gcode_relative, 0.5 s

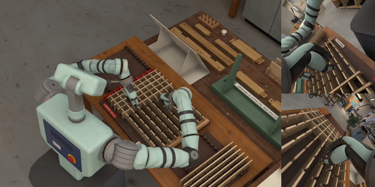R 487 -112 85, -2 2 -100, 19 98 2, 12, tips 13 27 104, 18 52 106, 3 52 105. L 354 -7 150, 0 0 -100, 19 98 0, 20, tips 13 -23 105, 18 -56 105, 4 -55 106. Base. Camera -418 -753 1585, 46 41 -78, 66 -75 0

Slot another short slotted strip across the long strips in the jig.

T1 G91 G1 X-22.9 Y-110.5 Z1.1 A-0.4 B-0.1 C-0.2 S12.2
T2 G91 G1 X-0.1 Y0.2 Z1.2 A0.0 B0.0 C0.0 S19.7
T2 M100 (thumb) -0.1 0.0 -1.0
